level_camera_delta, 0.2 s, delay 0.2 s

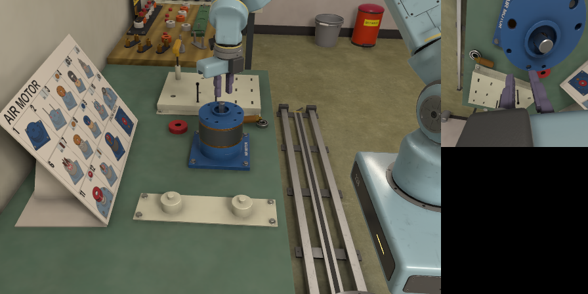R 25 445 876, 0 100 0, -82 0 -58, 22. Base. Camera 574, 1 58 81, 100 -2 0

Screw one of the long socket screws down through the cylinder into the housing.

R489518590500507500500 B500500500
